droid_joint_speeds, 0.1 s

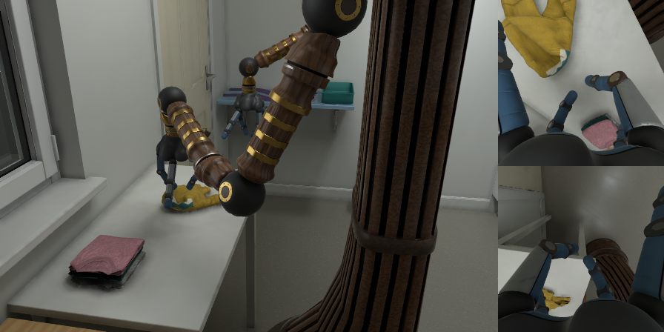R joints 98 83 -121 110 71 -64 -126, 412 -610 929, -1 0 -100, -81 58 1, 20, tips 0 -20 179, 146 0 158, 0 20 179, -146 0 158. L joints 27 23 -68 108 27 -110 55, 528 -31 936, 0 -10 -100, -100 -5 1, 29, tips 0 24 179, 146 0 157, 0 -24 179, -146 0 158. Torso joints 509. Base. Camera 85 1178 1521, 17 -91 -38, -98 -18 -1

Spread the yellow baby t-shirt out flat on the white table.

[0.00, -0.01, -0.01, -0.01, -0.01, 0.01, 0.00, 0.90, 0.000, 0.000, 0.000, 0.000, 0.000, 0.000, 0.000, 0.000, 0.000, 0.000, 0.000, 0.000, -0.07, 0.20, -0.16, -0.10, 0.17, 0.10, -0.41, 0.85, 0.000, 0.000, 0.000, 0.000, 0.000, 0.000, 0.000, 0.000, 0.000, 0.000, 0.000, 0.000, 0.007, 0.000, 0.000, 0.00]
